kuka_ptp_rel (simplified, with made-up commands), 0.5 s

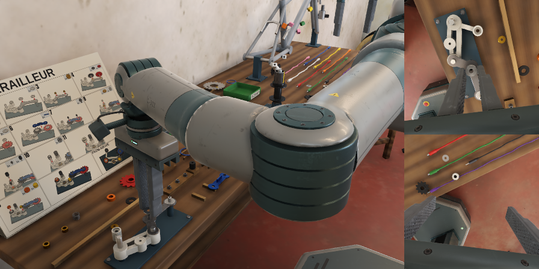R joints 108 95 -79 130 -72 113 -107, 327 -500 1009, 0 0 -100, -56 -83 0, 128. L joints 104 91 -106 116 89 -88 105, 413 555 850, 0 0 -100, 99 -17 0, 21. Torso joints 609. Base. Camera -7 1002 1323, 49 -74 -46, -83 -55 0

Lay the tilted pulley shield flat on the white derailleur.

L: PTP_REL {A1 -0.73, A2 -0.04, A3 -0.48, A4 -0.21, A5 -0.51, A6 1.10, A7 -0.14}
L: GRIP(18.5)
